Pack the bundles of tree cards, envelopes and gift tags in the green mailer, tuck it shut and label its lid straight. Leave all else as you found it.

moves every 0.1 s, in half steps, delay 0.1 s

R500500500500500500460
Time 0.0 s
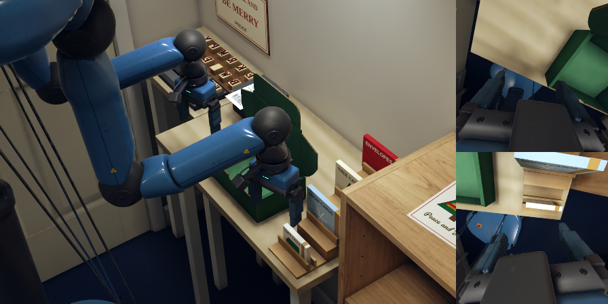C541 R507789535500600500576500435094e431756528 L464795621500600500576500435094e386746605

R515492510512516496460 L493486524506510494500
R538480525528542490460 L485466562514524486500
R553474533534560489500 L480460573514530486500
R554472534530564491460 L482464563507526493500
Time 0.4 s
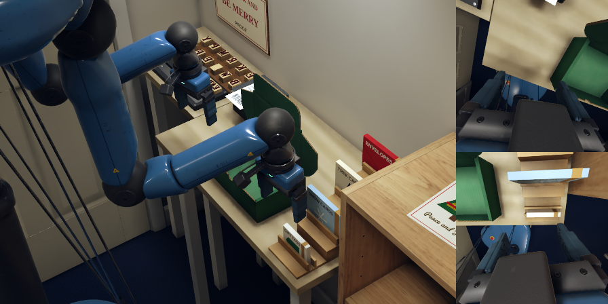C541 R512786538506599513561506421081e433756528 L462790629507600506568499427094e382748606

R556470532523564498466 L483470554503522499500
R555472529516562506500 L485474548499520502500
R542480520510546507500 L491480532498514503500
R518492509 L498492513
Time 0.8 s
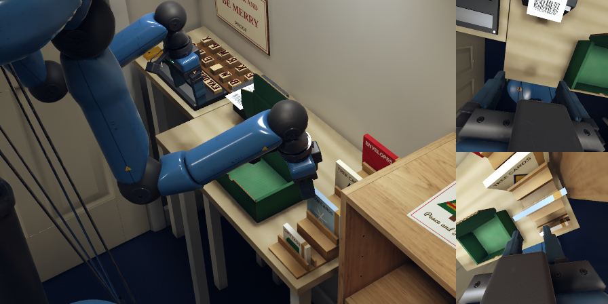C541 R524780545515596523519520404040e441755528 L458784641510599506555499417094e380748610

R502498501500504500500
hold
R497498498500500500500
hold
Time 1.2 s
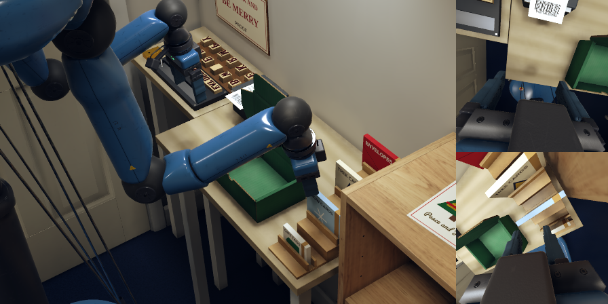C541 R525780545515596522514520403040e443755529 L458783641509599505554500416094e381748611

R502500501 L500500500
R499500504 L498500503 B500499499
R497500508 L496500507 B499498499
R495500511 L492500509 B499496498
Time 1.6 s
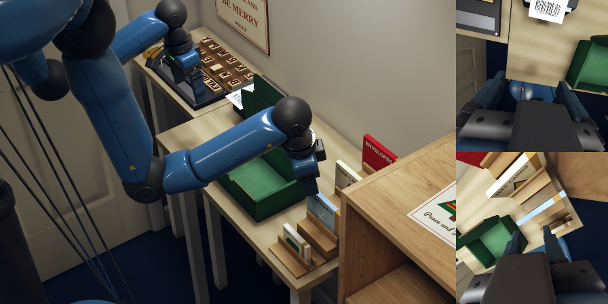C541 R525780545515596522514520403040e443755528 L458784642509599505554500416094e381748611

R494500516500498500500 L489498512 B498495497
R494500520 L487498516500498500500 B497494495
R493500524500498500500 L485500519 B497493494
R490498527500498500500 L483500522500498500500 B497491494
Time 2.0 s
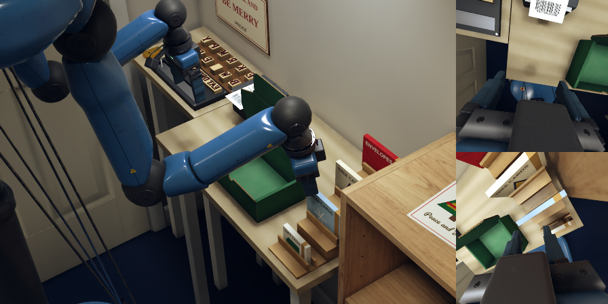C541 R525780546515596522514520403040e443755526 L458784642509599505554500416094e382748610

R488498533500496500500 L481498526500496500500 B497490494
R488500536 L478498529 B496489493
R488500540500496500500 L477500531502496501500 B495488492
R487500542 L475500534 B495487491
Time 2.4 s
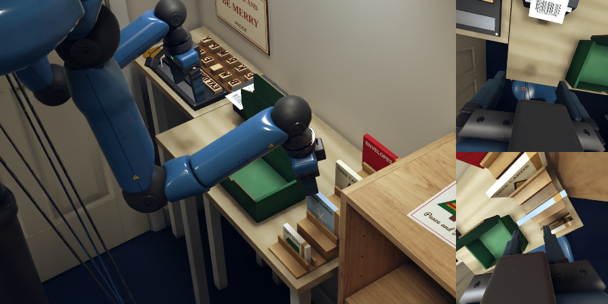C541 R525780546515596522514520403040e444755522 L458783642509599505554500416094e383749607

R484500542502496501500 L472498534501496498500 B495487491
R485500545502496501500 L471498536 B495486490
R485500548501496498500 L470500538500496500500 B494486490
R484500549501496498500 L472500539 B494485490
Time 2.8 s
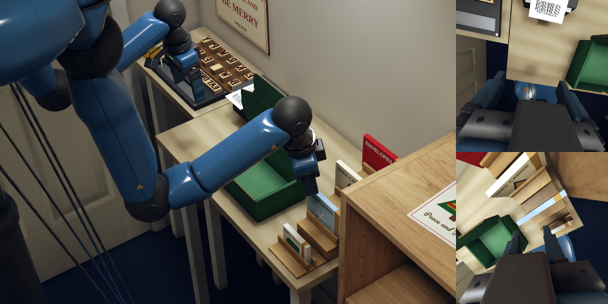C541 R525780546515596522514520403040e445755516 L458783642509599506554500416094e385749603

R482498548500496500500 L470500538500496500500 B494485490
R482498548500496500500 L469500539500494500500 B494485490
R484500549502496501500 L469500539 B494485489
R484500549502496501500 L469500539502496501500 B495485489
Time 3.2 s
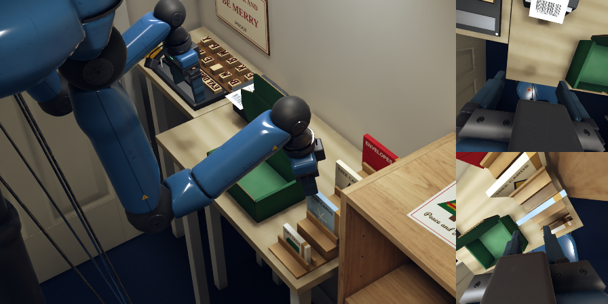C541 R525780546516596522514520403040e447755509 L457784642509599505554499416094e387750599

R484498549500494500500 L470500538502496501500 B495485490
R485500548 L473500537500496500500 B495486491
R485500545500496500500 L473500537500496500500 B494486491
R484498542 L472498534500496500500 B495487491
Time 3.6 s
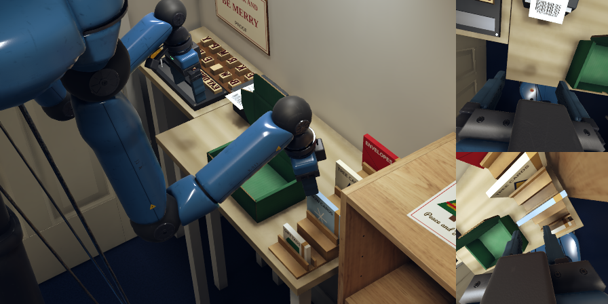C541 R525780546515596522514520403040e450755502 L458784642509599506554500416094e390750594

R485498541502496501500 L475498531500496500500 B495488491
R487498537502496501500 L476500529500496500500 B496489492
R488500536 L478500529 B496489493
R491500532500498500500 L481500526500498500500 B496490494
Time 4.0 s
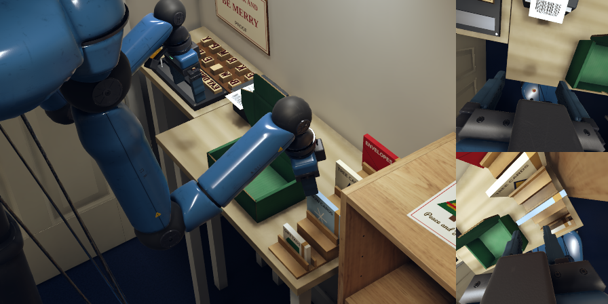C541 R525780546515596522514520403040e452755497 L457783642509599505554499416094e393750591

R491500528500496500500 L483500522502498501500 B497492494
R490498522 L485500519502498501500 B497493495
R492498519 L487500516500498500500 B498494496
R496498514 L492500512 B498495497
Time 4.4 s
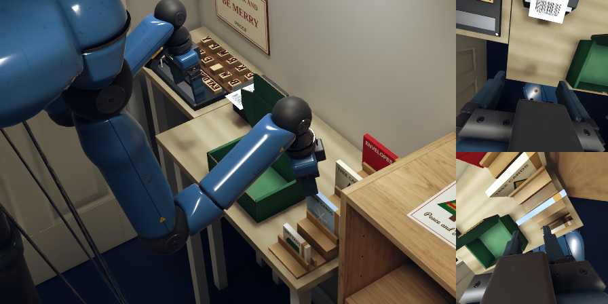C541 R525780545515596522514520403040e454754494 L458784642509599506554500416094e395750588

R498500511500498500500 L494498508500498500500 B499497497
R498500506 L497498505
hold
L499500502
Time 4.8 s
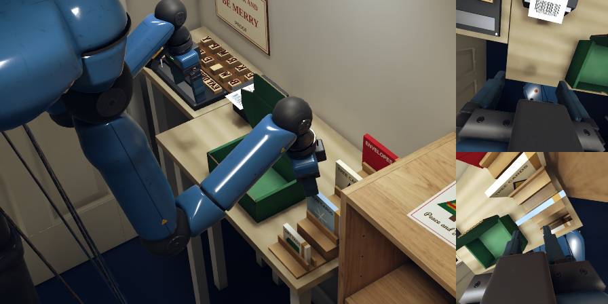C541 R525780545515596522514520403040e455754492 L458783641509599506554500416094e396750588

hold
R500500500
hold
hold
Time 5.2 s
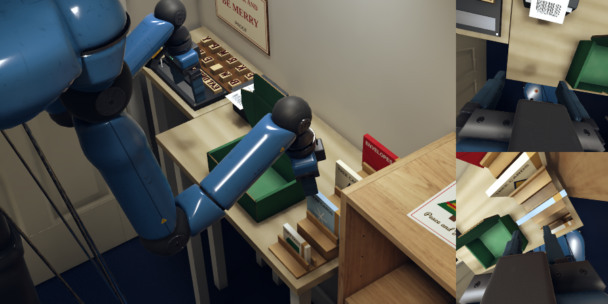C541 R525780546515596522514520403040e455754492 L458783642509599506554500416094e396750588

hold
hold
R525500509494532508500
R551502522489564517500
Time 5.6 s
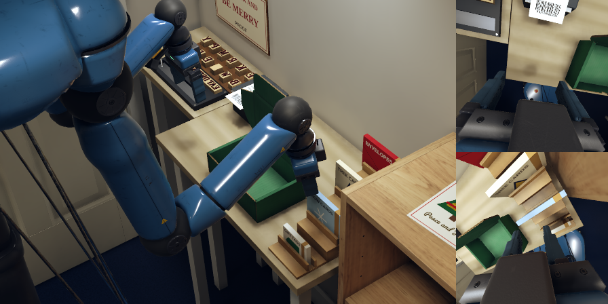C541 R526780546515597521510520403040e455754492 L458783642509599506554500416094e396750588

R559502527488574518500
R559502527491574518500
R557502526492572516500
R554500524493572514500
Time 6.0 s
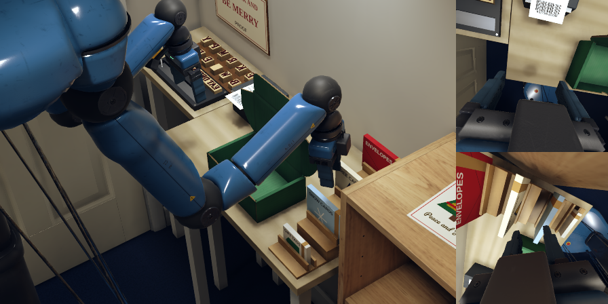C541 R539781552508599506455509411040e470749503 L458784642509599506554500416094e396750588

R554498524494572513500
R551498524496568509500
R531500515498542506500
hold
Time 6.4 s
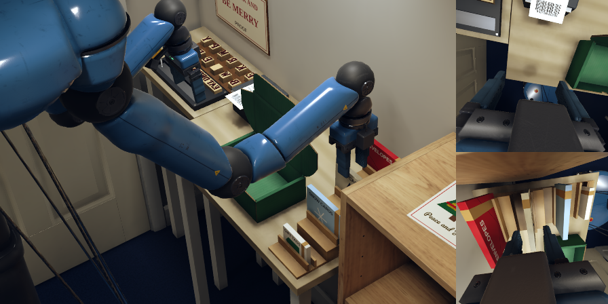C541 R550781557500600499417500445040e484739513 L458783642509599506554500416094e396750588

hold
R498498499
R499502497
R503518492
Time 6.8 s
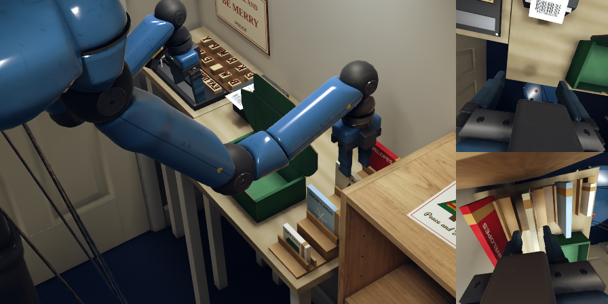C541 R551781557500600500415500447040e486738513 L458783642509599506554500416094e396750588

R503534488501500498500
R502536489
R501530496500500500469
R500520500
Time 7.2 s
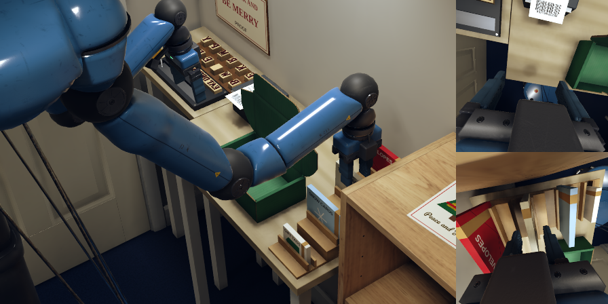C541 R551788555500600500415500447040e484739512 L458783642509599506554500416094e396750588

R500512500
hold
hold
hold
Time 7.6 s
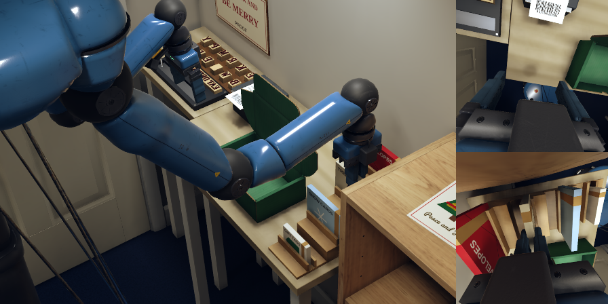C541 R551790555500600500415500447011e484739512 L458783642509599506554500416094e396750588

hold
R498500499500500500497
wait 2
R500500500
R500494500
R498466499501500498500
R495434497504500493500
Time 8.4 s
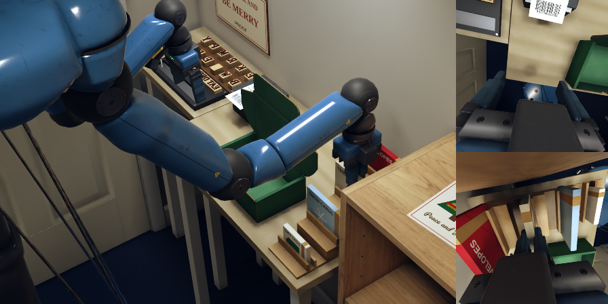C541 R551789555500600500415500447011e484739512 L458783642509599506554500416094e396750588

R483420489509500487500
R469424482512500482500
R446450469514500478500
R428480464515500477500
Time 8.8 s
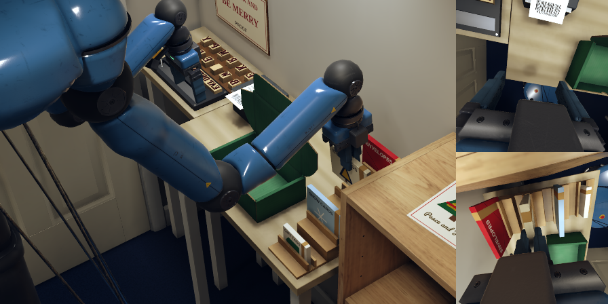C541 R546773552512599508416514447011e479743508 L458784642509599506554500416094e396750588

R421498481514500478500
R421502507512500482500
R425504541508500488500
R432506570504500493500
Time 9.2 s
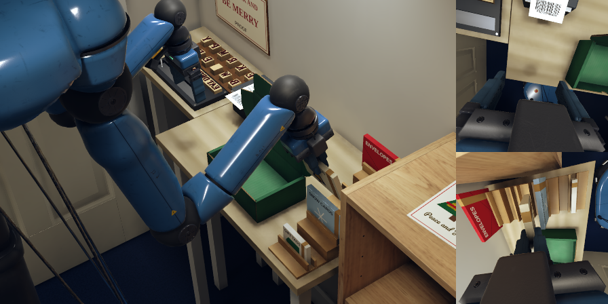C541 R529772550527595517420532450011e459753497 L458783641509599506554500416094e396750588

R436506582503500495500
R435508584502500497500
R436516582502500497500
R441524581
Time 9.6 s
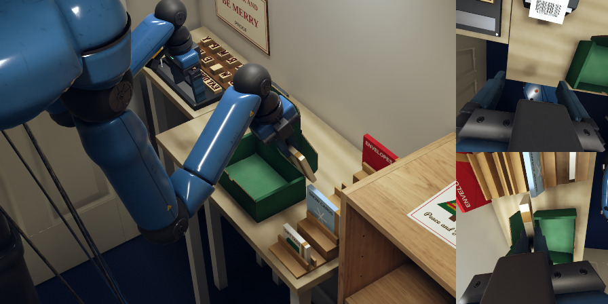C541 R515774569531593519421536450011e453753499 L458784642509599506554500416094e396750588

R447534580
R451544578503500499500
R454552577
R459550573
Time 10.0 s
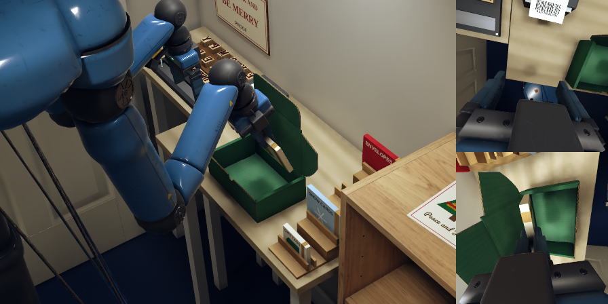C541 R503783586532593520421538451011e451752505 L458783642509599506554500416094e396750588

R475530546
hold
hold
hold
